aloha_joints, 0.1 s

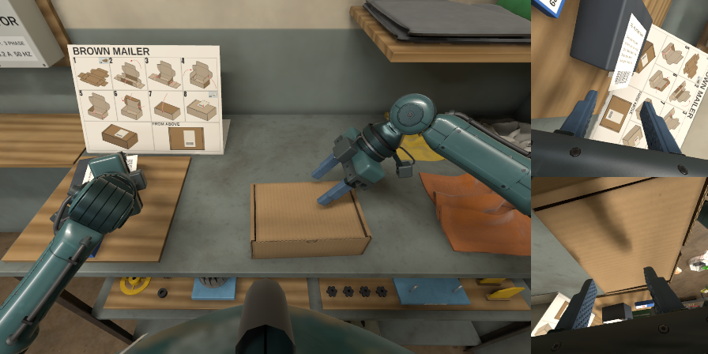R joints 55 44 -55 100 92 -77 133, 466 -116 121, 0 57 -82, -100 -4 -2, 61. L joints 10 32 -20 128 -12 -85 142, 493 297 129, 79 35 -50, 46 20 87, 55. Torso joints 405. Base. Head 0 46. Camera 110 0 514, 70 0 -72, 0 -100 0
[0.166, 0.558, -0.356, 2.227, -0.210, -1.475, 2.471, 0.50, 0.966, 0.775, -0.966, 1.747, 1.603, -1.340, 2.319, 0.55, 0.405, 0.000, 0.000, 0.000, 0.000, 0.799]

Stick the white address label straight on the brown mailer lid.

[0.115, 0.556, -0.376, 2.187, -0.337, -1.364, 2.538, 0.48, 0.964, 0.777, -0.966, 1.749, 1.602, -1.338, 2.321, 0.55, 0.404, 0.000, 0.000, 0.000, 0.002, 0.798]
